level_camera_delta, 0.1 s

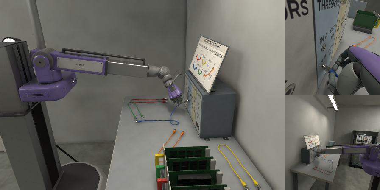R 228 527 1144, 50 87 2, 3 1 -100, 0, tips 18 38 104, 19 56 103, 7 33 70, -8 29 64, -17 31 57. Base. Camera 589, -2 37 93, 100 5 0

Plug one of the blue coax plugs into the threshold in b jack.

R501499500500500500501t503523480i505479484m500500500r500500498l501500501 B500500500
